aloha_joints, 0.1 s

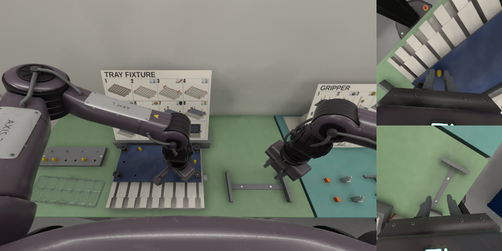R joints 111 79 -126 133 -76 -7 21, 320 -301 136, 0 0 -100, -86 -52 0, 38. L joints 89 17 -113 114 -69 -10 140, 328 31 72, -1 0 -100, 71 71 0, 22. Torso joints 824. Base. Head 0 54. Camera 128 -2 675, 58 0 -81, 0 -100 0
[1.551, 0.297, -1.977, 1.988, -1.200, -0.175, 2.445, 0.20, 1.946, 1.378, -2.202, 2.317, -1.325, -0.125, 0.359, 0.35, 0.824, 0.000, 0.000, 0.000, 0.000, 0.943]

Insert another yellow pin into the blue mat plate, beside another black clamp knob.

[1.632, 0.350, -1.945, 2.073, -1.235, -0.120, 2.476, 0.24, 1.968, 1.378, -2.216, 2.322, -1.329, -0.119, 0.365, 0.35, 0.822, 0.000, 0.000, 0.000, 0.000, 0.943]
